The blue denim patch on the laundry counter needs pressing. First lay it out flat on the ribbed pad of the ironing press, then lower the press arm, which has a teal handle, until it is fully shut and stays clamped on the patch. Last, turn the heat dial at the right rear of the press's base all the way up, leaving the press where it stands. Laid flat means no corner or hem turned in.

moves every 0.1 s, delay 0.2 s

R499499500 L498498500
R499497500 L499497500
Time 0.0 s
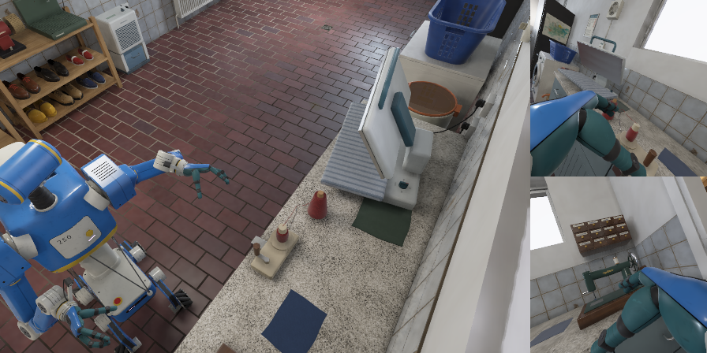C551 R365777328595529508519465408096t515488623i521606624m504606625e264839346 L440751443553536424416509446096t515512623i521394624m504394625e378797520

R498492500e500494500 L499492500e500494500
R498485500e499487501 L499486500e499487500
R498479500e499480501 L498479500e499481500
R498475500e501477499 L497474500e501477500
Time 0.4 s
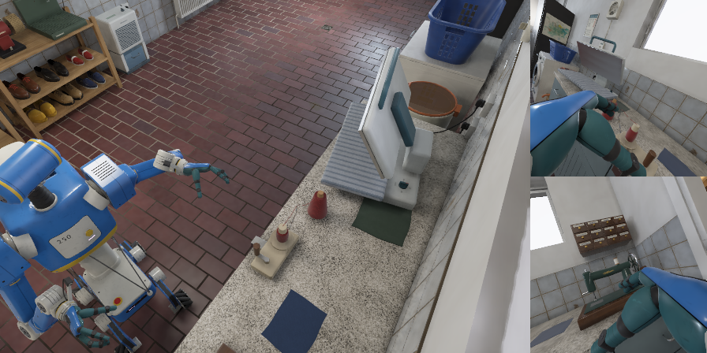C551 R365775328595530508519465408096t515488623i521606624m504606625e265838346 L440749443553536424416509446096t515512623i521394624m504394625e378796520

R499471500e505476496 L498470500e504473499
R499472500e505476497 L499471500e503474500
R499476500e502478499 L499475500e501477500
R498478500e500479500 L498477500e500479500
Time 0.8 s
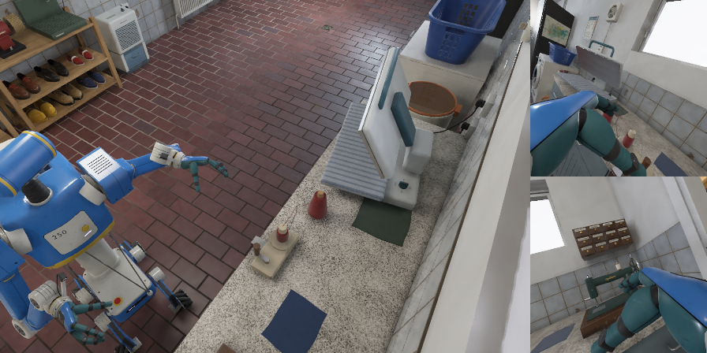C551 R365764328595529508519465408096t515488623i521606624m504606625e265829346 L440738443553536424416509446096t515512623i521394624m504394625e378787520

R498478500e499479501 L498478500e499480500
R498476500e500478500 L498476500e500478500
R499477500e499478501 L498477500e499479500
R499477500e500478500 L498476500e500478500
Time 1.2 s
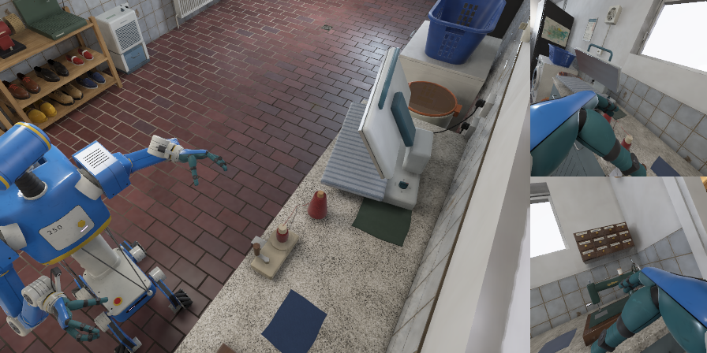C551 R365756328595530508519465408096t515488623i521606624m504606625e266820345 L440730443553536424416509446096t515512623i521394624m504394625e379778520

R498478500e499478501 L498477500e500478500
R498477500e500478500 L498476500e500478500
R498478499e500479501 L498477500e499479500
R499477499e501478500 L499476500e500478500
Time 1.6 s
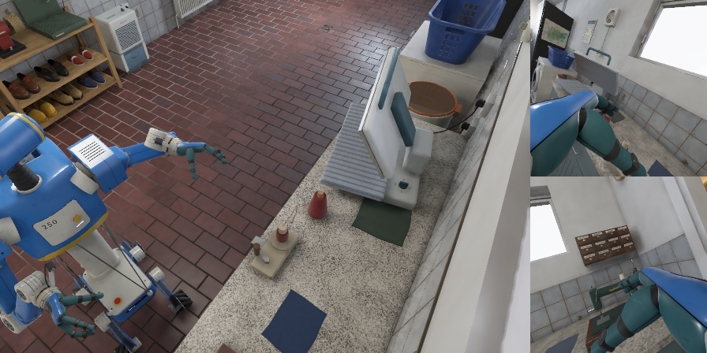C551 R365747328595530508519465408096t515488623i521606624m504606625e266811345 L440721443553536424416509446096t515512623i521394624m504394625e379768520

R499478500e500478500 L499477500e500479500
R498480500e497479502 L498481500e498482500
R498486500e495484504 L498487500e496487501
Re496492503 L498493500
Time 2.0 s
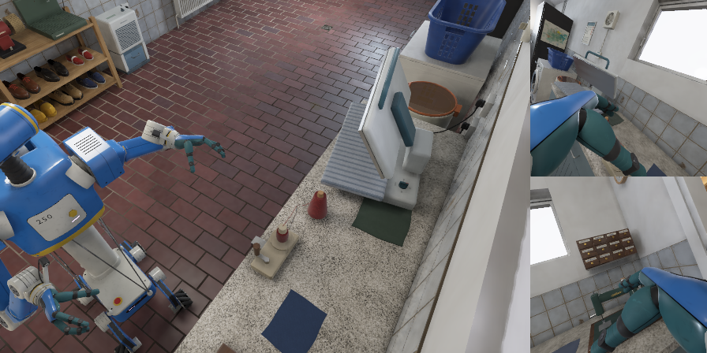C551 R365738328595530508519465408096t515488623i521606624m504606625e266802346 L440712443553536424416509446096t515512623i521394624m504394625e379760520

hold
hold
hold
hold
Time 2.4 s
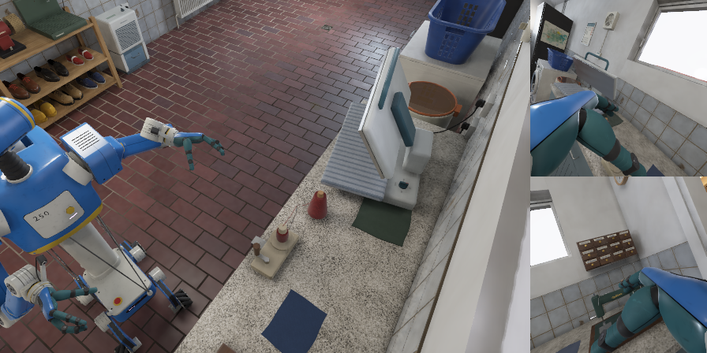C551 R365736328595530508519465408096t515488623i521606624m504606625e264798347 L440710443553536424416509446096t515512623i521394624m504394625e377756520

hold
B502502501
B507508503
B515516506
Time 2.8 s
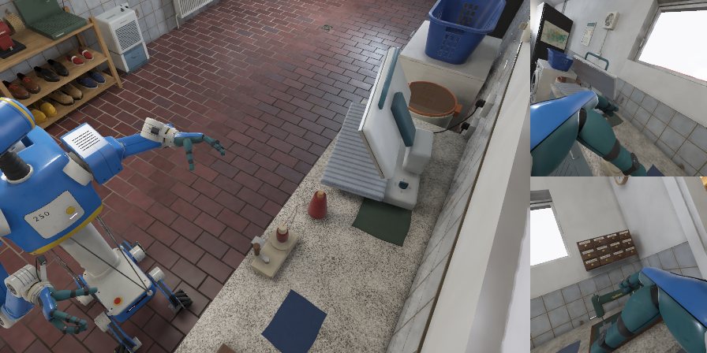C551 R365736328595530508519465408096t515488623i521606624m504606625e264798347 L440710443553536424416509446096t515512623i521394624m504394625e377756520

B524525509
B531532513
B536538515
B541544517
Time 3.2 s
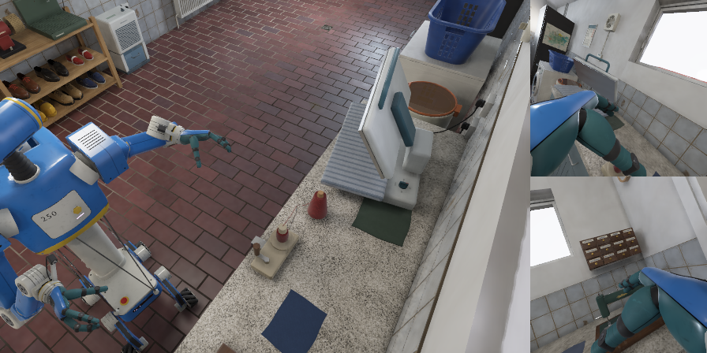C551 R376736329595529510521465408096t515488623i521606624m504606625e274798347 L449709446555536425417510444096t515512623i521394624m504394625e384756522

B545548519
B546549520
B548550520
B546548519
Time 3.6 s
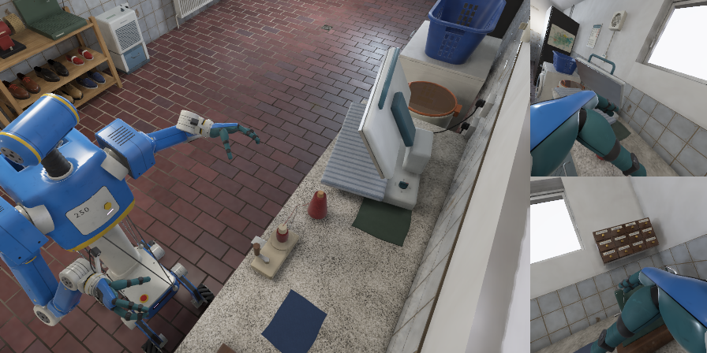C551 R408736337594529515526465410096t515488623i521606624m504606625e302798349 L475710457559536428420509440096t515512623i521394624m504394625e404756529

B543545518
B539542517
B533535514
B527528511
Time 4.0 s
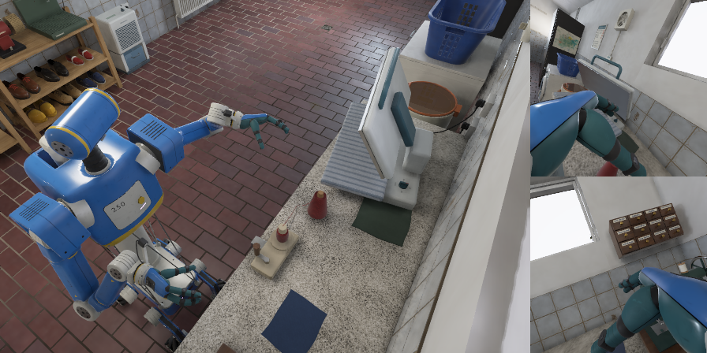C551 R441736346593530520530465411096t515488623i521606624m504606625e334798352 L501710470562537431424509436096t515512623i521394624m504394625e426756538

B519520508
B511512505
hold
hold
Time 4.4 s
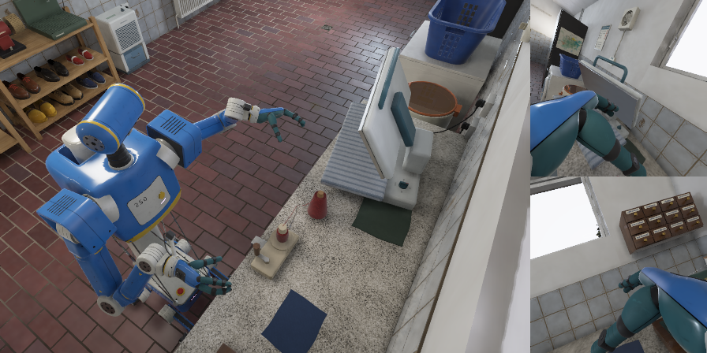C551 R459736353593530523533465412096t515488623i521606624m504606625e354798355 L515710478564537433426509434096t515512623i521394624m504394625e439756544

hold
hold
hold
hold
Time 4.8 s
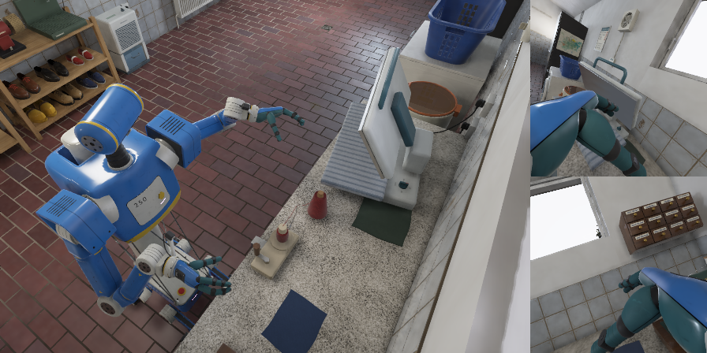C551 R458736352593529523533465412096t515488623i521606624m504606625e355798355 L513709478565536433426509434096t515512623i521394624m504394625e441756545

hold
hold
hold
hold
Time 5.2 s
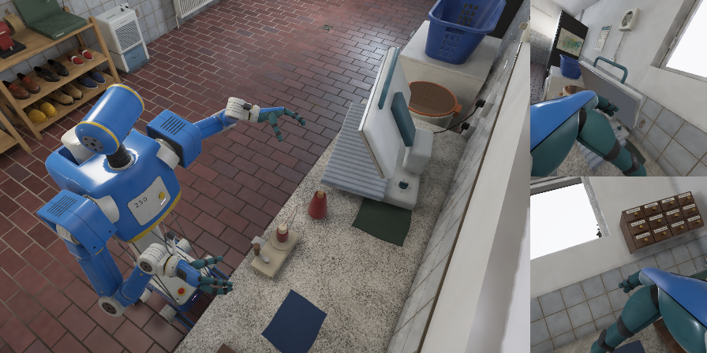C551 R459736353593530523533465412096t515488623i521606624m504606625e356798355 L515710478565536433426509434096t515512623i521394624m504394625e440756545

hold
hold
L500497500502499499500
L501496500505497498500e501489505
L502495499507496497500e500481508
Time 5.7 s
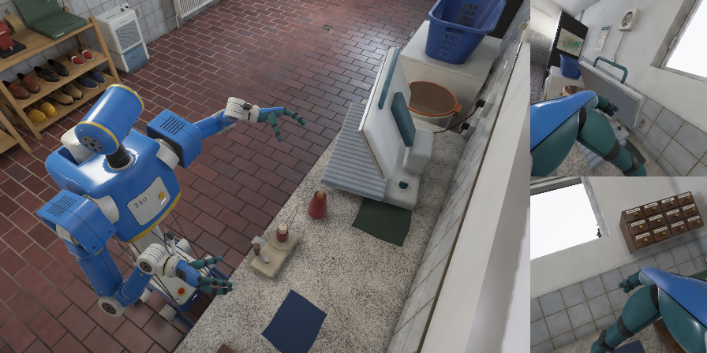C551 R458736353593530523533465412096t515488623i521606624m504606625e356798355 L514710478565536433426509434096t515512623i521394624m504394625e440756545

L503494497509495496500e500475511
L503493496512494494500e501469510
L504492493514494493500e503463509
L504491489516494491500e504457508
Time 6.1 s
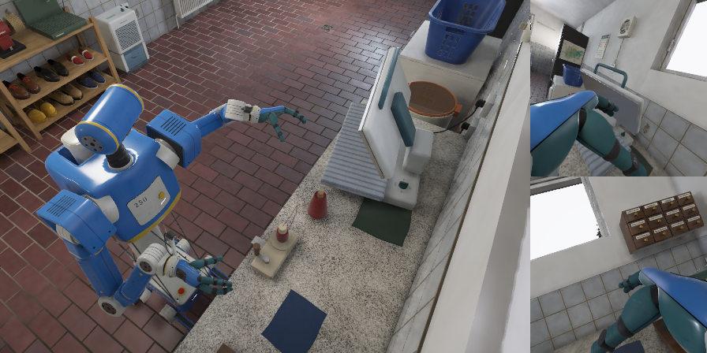C551 R458736353593530523533465412096t515488623i521606624m504606625e356798355 L516709478569540440430518431096t515512623i521394624m504394625e440749548

L504491485517495490500e505453506
L503491480519497488500e507449501
L502493473520499487500e509448496
L500496466521501486500e512444489
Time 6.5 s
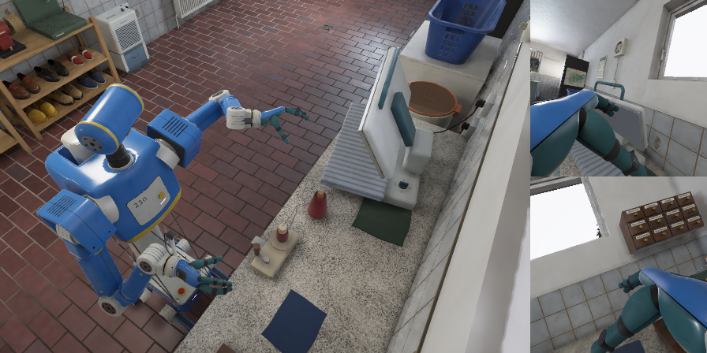C551 R458736353593530523533465412096t515488623i521606624m504606625e356798355 L519706475579543455439541432096t515512623i521394624m504394625e442732551

L497501460521504486500e514446483
L494506455521507486500e516449476
L490512449521511486500
L486519447520514487500
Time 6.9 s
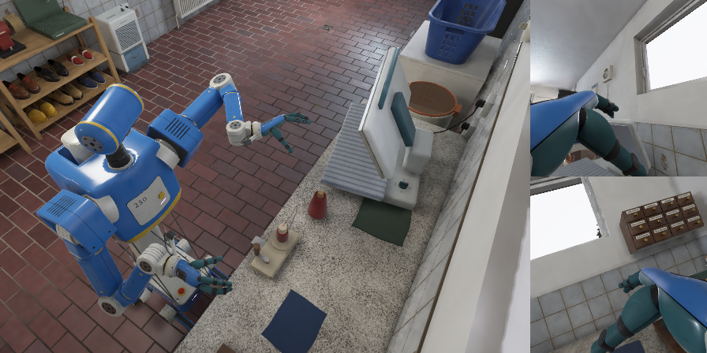C551 R458736353593530523533465412096t515488623i521606624m504606625e356798355 L520705462586538467449570449096t515512623i521394624m504394625e447710547

L482526445520516489500e520463460
L478532447518518491500e520471458
L473538449516520494500e520476456
L470539454515521495500e517480456
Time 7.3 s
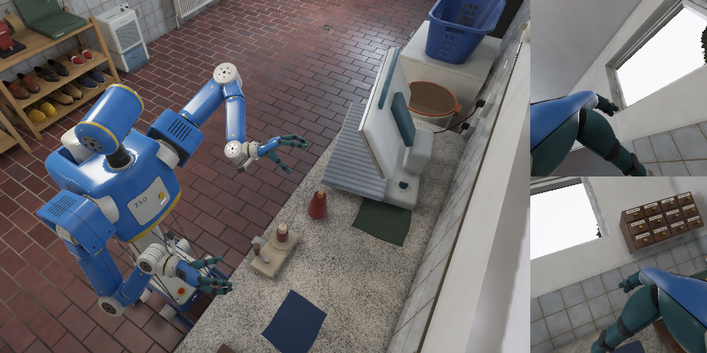C551 R458736352593530523533465412096t515488623i521606624m504606625e356798355 L516712441586533462458589481096t515512623i521394624m504394625e454691532

L468541460513520497500e516487457
L467540466511519499500e514492460
L467537472510518500500e513496464
L469533478509516501500e510498469
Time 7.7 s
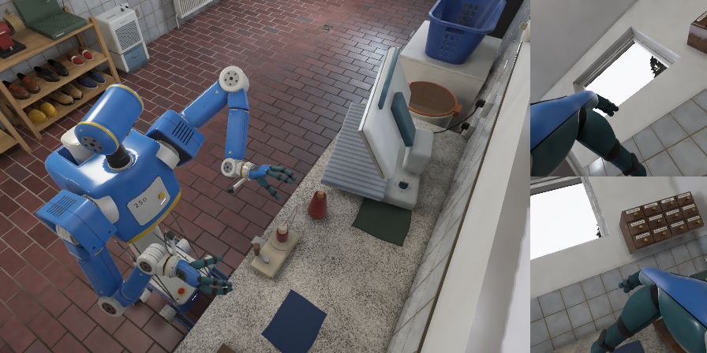C551 R458736352593530523533465412096t515488623i521606624m504606625e356798355 L504729421576536446464593512096t515512623i521394624m504394625e462683514

L474527484507513501500e508500474
L478521488505510502500e506501479
L484514492503507501500e505500487
L491507496502504501500e502500492
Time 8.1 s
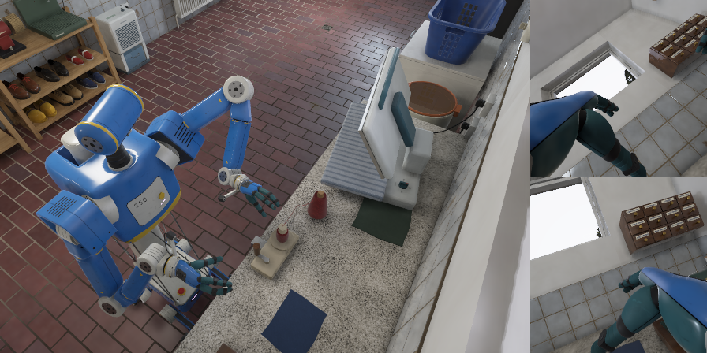C551 R458736352593530523533465412096t515488623i521606624m504606625e356798355 L492744411563544436468590531096t515512623i521394624m504394625e467682500

hold
hold
hold
hold
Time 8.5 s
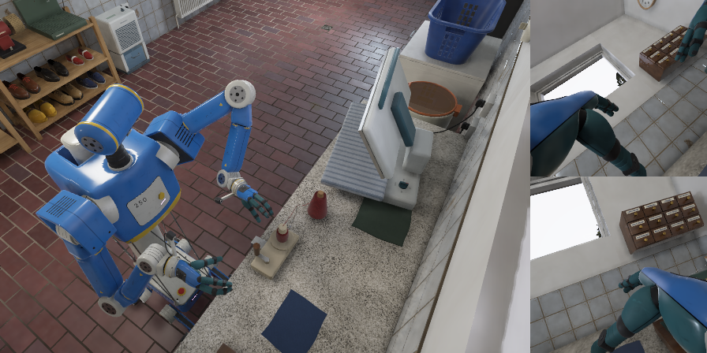C551 R458736352593529523533465412096t515488623i521606624m504606625e356798355 L488748408557547433469588536096t515512623i521394624m504394625e468682496

L498499500
L498498500
L498497501
L498497501
hold
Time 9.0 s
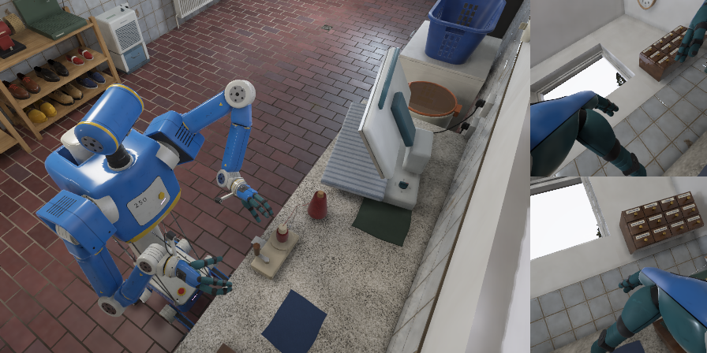C551 R458736352593530523533465412096t515488623i521606624m504606625e356798355 L488748408557547433469588536096t515512623i521394624m504394625e468682496

hold
R510507500497498504500t500502501i500498501m500498500 L490503504t500498501i500502501m500502500e504510509
R519513500495496508500t500512501i500488501m500488500 L486505507t500489501i500512501m500512500e507529529
R516510501t500511501m500488500 L491504507t500489501m500512500e505528530
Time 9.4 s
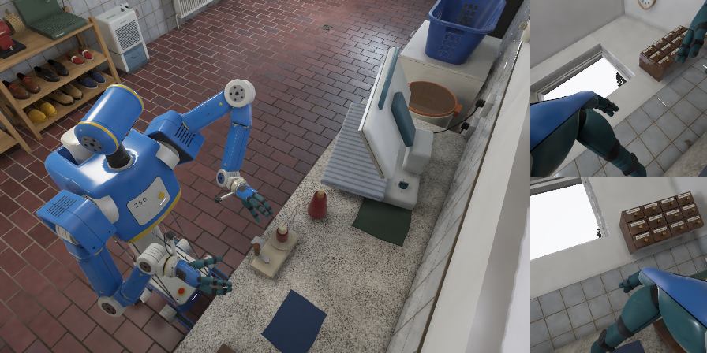C551 R459736352593530523533465412096t515488623i521606624m504606625e356798355 L487748409557547433469588536096t515512623i521394624m504394625e468682497

Rt500513500i500488500m500488500 L498500504t500487500i500512500m500512500e501514516
R499499501t500511500i500489500m500488500 L498498501500501499500t500496500i500501500m500501500
R497499499500500500500t500501500i500499500m500499500 Lt500483501i500510501m500506500
Rt500512500i500493500m500496500 Lt500494500i500502500m500502500
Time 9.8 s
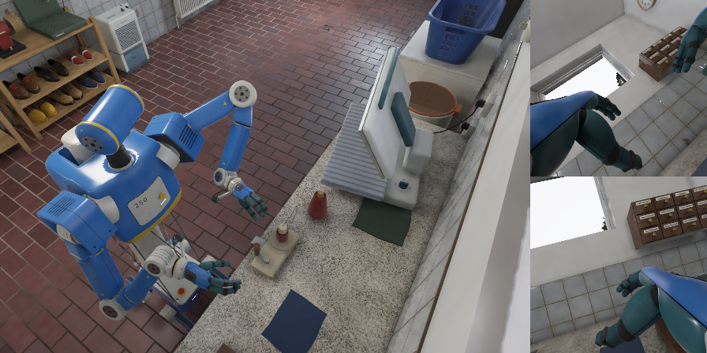C551 R464740353589537525539464415074t515502624i521591626m504592625e358796352 L484750411557547433469588536075t515498624i521409625m504407625e469690506

Rt500505500i500496500m500495500 Lt501483499i500511500m500506500
Rt500504500i500496500m500495500 Lt500504499i500497499m500501500
Rt500503500i500498500m500499500 Lt499507500i500498500m500501500
R503502500499499502500t501516498i500490499m500496499 L504497506t499510500
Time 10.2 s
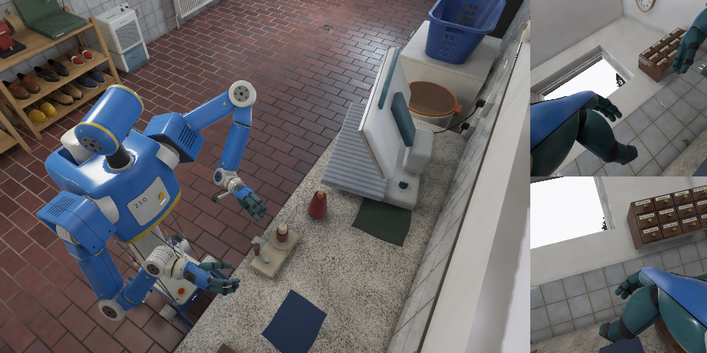C551 R464740353589537525539464415058t515511625i521584626m504585625e358796352 L484749411557547433470588536056t516485624i521416626m504411625e469690506

R510507500497497505500t500504500i500497500m500498500 L512494516i500499500e490495521
R517512501495496508500t500495500i500502500 L523491527e481494538
R520515501494496509500 L530488535
R522517501494495510500i500503500 L533488541
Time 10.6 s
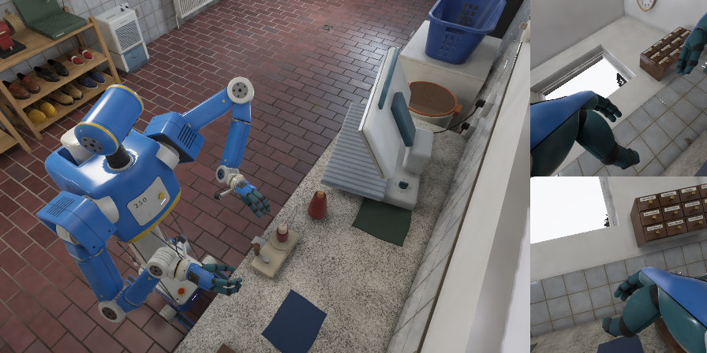C551 R467743353587542526543464417047t516519624i521578625m504583625e359795350 L487748415557547433470588536067t515494624i521412626m504412625e467689510

R523517501493495510500 L533489544
R522517501493495510500 L527497544
R522518500493495511500 L517510545e451566554
R521518498494495511500 L501524539e453564539
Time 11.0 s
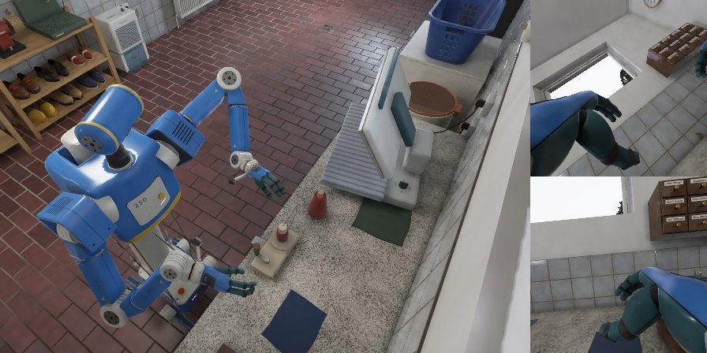C551 R476751353578556527553463424057t515511624i521582626m504583625e364790345 L501744431558547433470588536068t515494624i521412626m504412625e453698537

R520517497494495510500 L485536528
R518517497494495510500 L474541518
R518517497494494510500 L470542513e483519507
R518517497493494511500 L469543511e487518504
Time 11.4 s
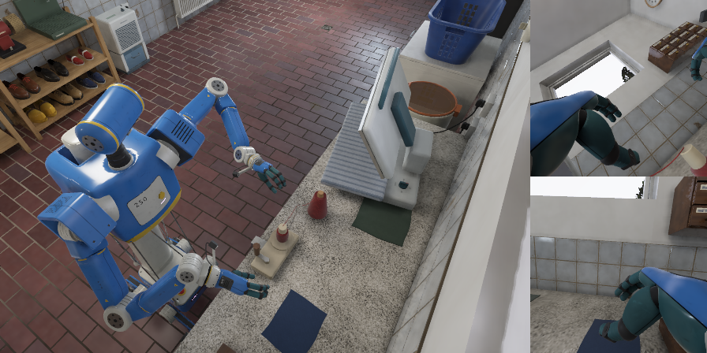C551 R485759353567570527564465431057t515511624i521582626m504583625e370785340 L500756445558547433470588536068t515495624i521412626m504412625e434723555

R518517497493495511500 L469544508e491519502
R517516497493495510500 L469545502e493525501
R517515497494495510500 L469544496
R516515497494495510500 L469543489
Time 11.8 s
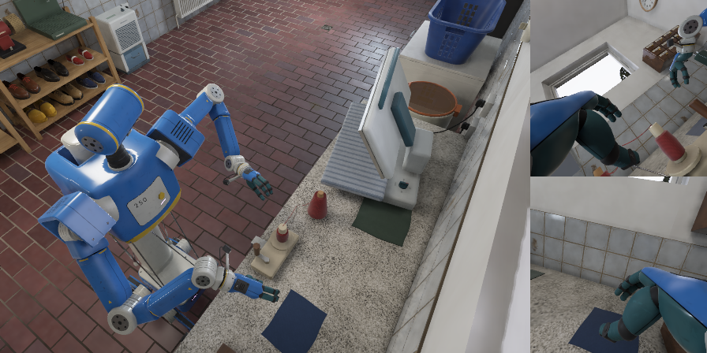C551 R492767352553581524574470440057t515511624i521582626m504583625e377779336 L488774449558546433470589536068t515495624i521412626m504412625e428731557

R515515496493495511500 L470542482
R515515496493494511500 L471540476
R515513495494495510500 L472537472
R514513495494495510500 L473534467
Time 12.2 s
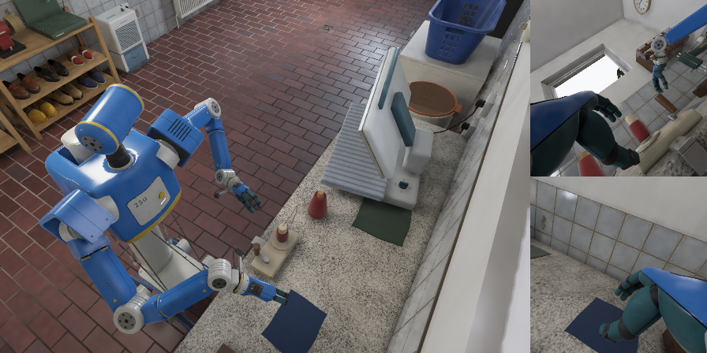C551 R499775350538590519582476448057t515511624i521582626m504583625e384772335 L476792444558546433470589535068t515495624i521412626m504412625e422749555

R513512494493495510500 L474530462
R513512494493495510500 L476524457
R513512494493495510500 L478518453
R512511494494495510500 L481512451e484541464
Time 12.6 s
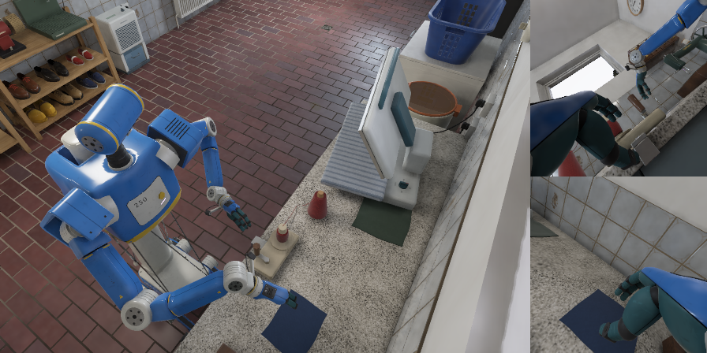C551 R505781348523596513589484457057t515511624i521582626m504583625e392765335 L466806430558546433470589535068t515495624i521412626m504412625e416769546

R512510493494495510500 L482508451e483538462
R511509494494495510500 L484505456e486531464
R511508494494495510500 L488503466
R508505496495496507500 L492501479
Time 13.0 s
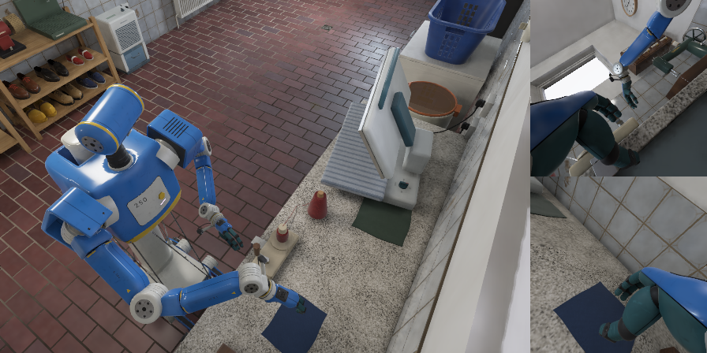C551 R510786345508600505593494464057t515511624i521582626m504583625e401758338 L458812410558546433470589536068t515495624i521412626m504412625e410787531

R504502498 L496500491
hold
hold
L499498500
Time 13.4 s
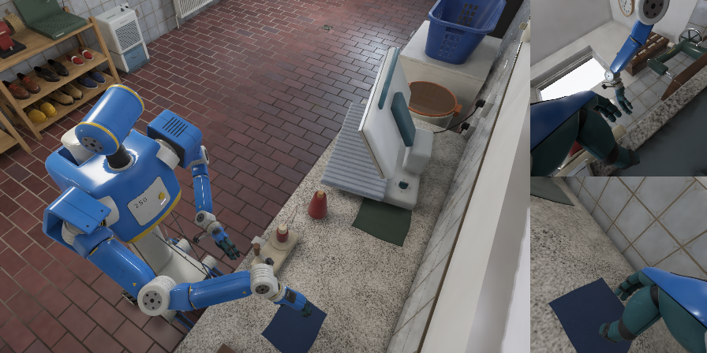C551 R513789343499600500595501469057t515511624i521582626m504583625e407752342 L456813402558547433470588536068t515495624i521412626m504412625e407793523

hold
hold
R498497500
R497497500
hold
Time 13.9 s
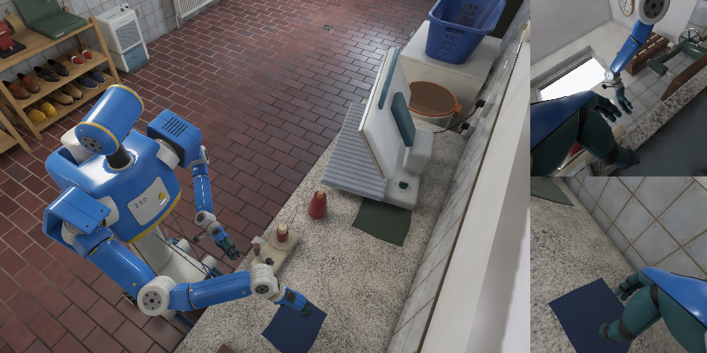C551 R512789343500600500595500469057t515511624i521582626m504583625e407752342 L456813402557547433470588536068t515495624i521412626m504412625e407793523

hold
hold
R504508494
R509519487
R512527482
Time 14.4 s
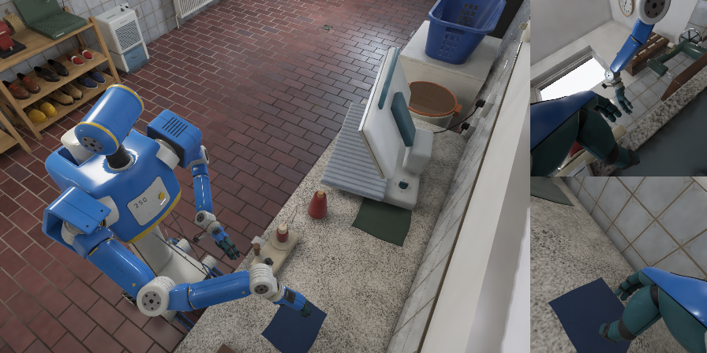C551 R512788343500600500595500469057t515511624i521582626m504583625e407752341 L456813402557547433470588536068t515495624i521412626m504412625e407793523

R512529482
R509526485
R507521490
R504519494
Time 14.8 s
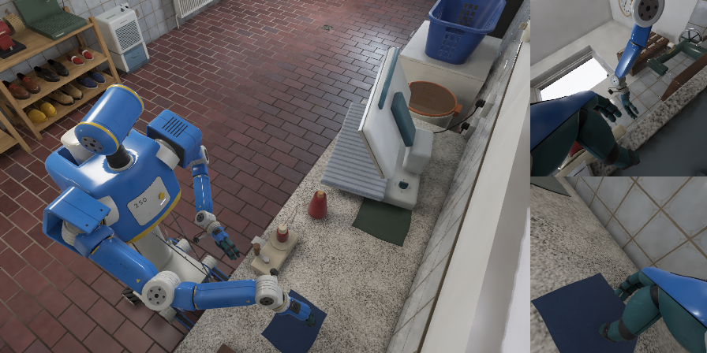C551 R517799337499600500595501469057t515511624i521582626m504583625e410751346 L456813402557547433470588536068t515495624i521412626m504412625e407793523

R502517497
R500510499
hold
R498499500500501500500
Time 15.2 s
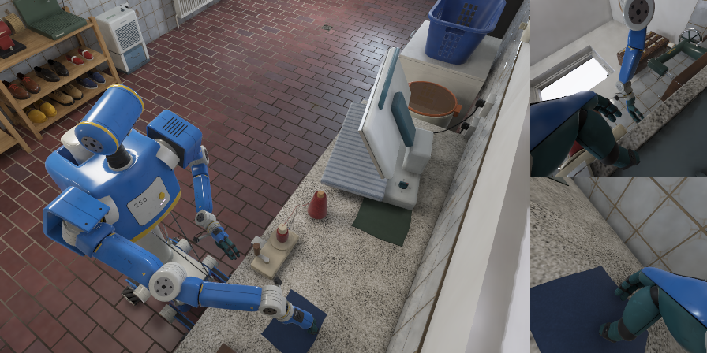C551 R519808334500600500595500469057t515511624i521582626m504583625e414749352 L456813402557547433470588536068t515495624i521412626m504412625e407793523

hold
hold
R498499500
R498500500
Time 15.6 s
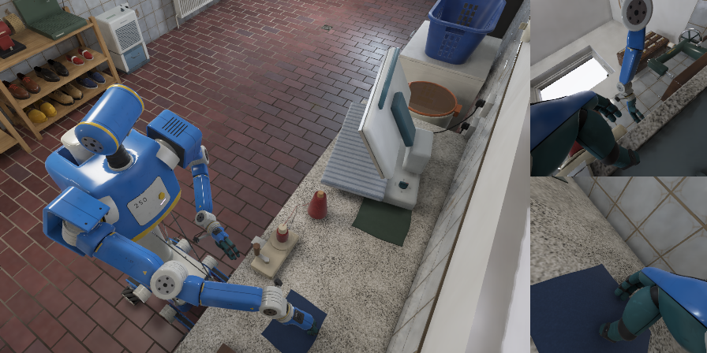C551 R519809334499600500595501468057t515511624i521582626m504583625e415749353 L456813402557547433470588536068t515495624i521412626m504412625e407793523

R498501500
R498502500
R498502500
R499501500
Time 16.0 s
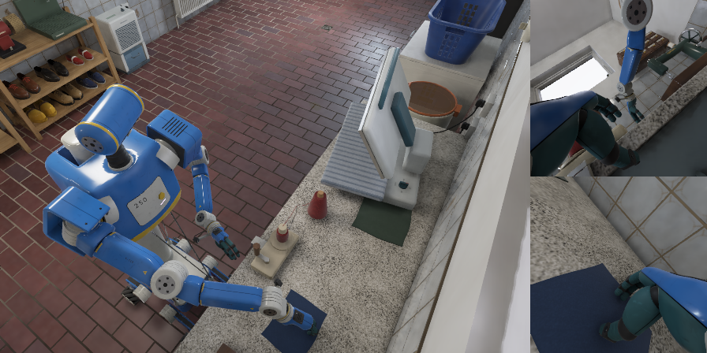C551 R519810334499600500595501468057t515511624i521582626m504583625e415749353 L456813402557547433470588536068t515495624i521412626m504412625e407793523

R498502500
R498503500
Rm500501500
Ri500501500
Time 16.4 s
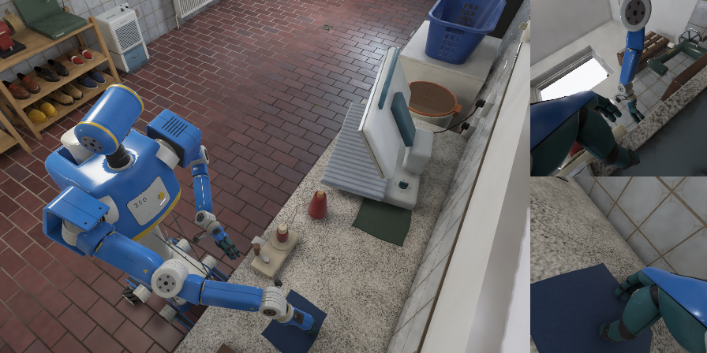C551 R520810334500600500595500468056t515511624i521582625m504582625e415749354 L456813402557547433470588536068t515495624i521412626m504412625e407793523

hold
hold
R489503494t500495500i500506500m500506501
R479503488t500494500i500507500m500507501
R471503484t500494500i500506500m500507501
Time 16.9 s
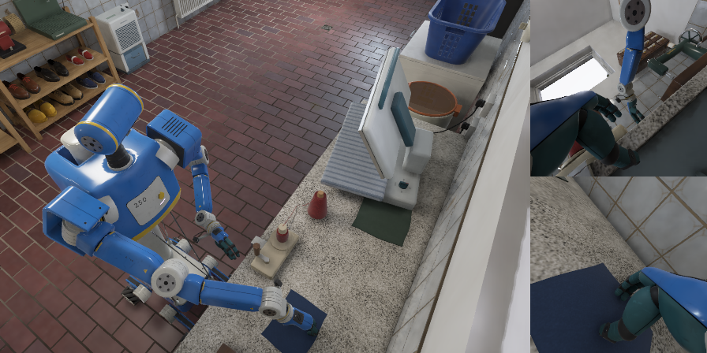C551 R519810334500600500595500468057t515511624i521583625m504583625e415749354 L456813402557547433470588536068t515495624i521412626m504412625e407793523

R468503487t499495500i500502500 L498499499500500500500
R466503496i500499500
R464503506t500501500i500499500m500501500
R464503515t500511500i500495500m500496500
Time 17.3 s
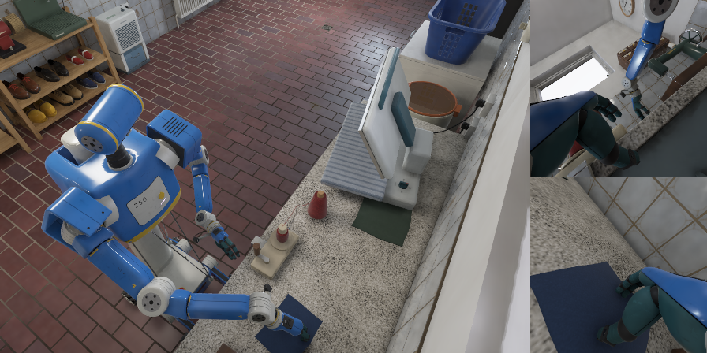C551 R509810329501600499595499468071t515505624i521589625m504592626e404758343 L456813402557547433470588536068t515495624i521412626m504412625e407793523

R464503519t501520499i500489500m500492499
R465503522t502523497i500485499m500489499
R465503523t502513498m500490499
R465502522i500493499m500492500e473514493
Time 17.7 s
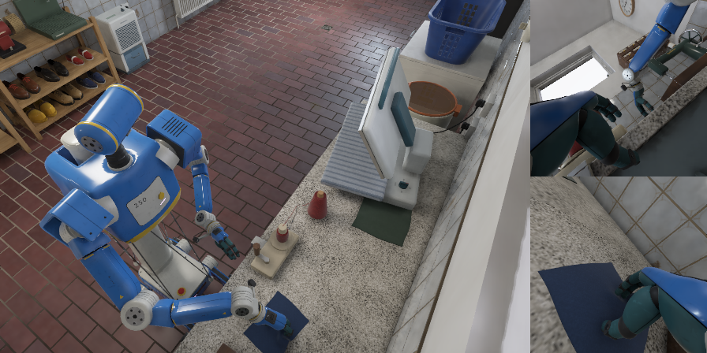C551 R496810335500600499595499468048t515521624i521581625m504587625e391767336 L456813402557547433470588536068t515495624i521412626m504412625e407793523

R466502522t499483502i500507501m500500501e474512493
R466502522t499477502i500516501m500508501
R465502523i500517500m500510501 L499500498
R465503522t500485500i500512499m500507500 L494504491496500497500
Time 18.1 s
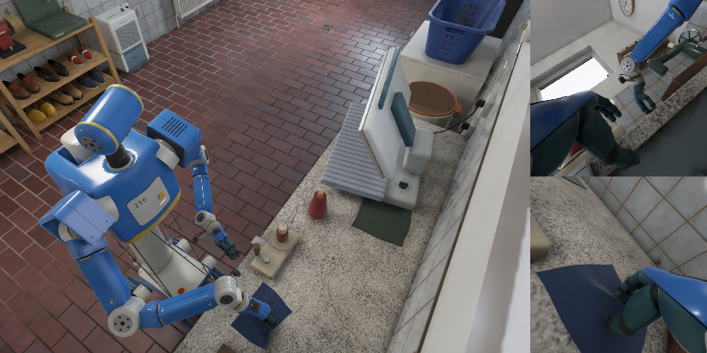C551 R483810344501600499595499468043t516522623i521578625m504581625e380774333 L456813402557547433470588536068t515495624i521412626m504412625e407793523

R465503522t500489500i500502500 L488509482492500494500
R466502522i500497500 L482513475489500491500
R466502522i500495500m500499501 L481515472488500490500
R470502519 L482513475490500491500
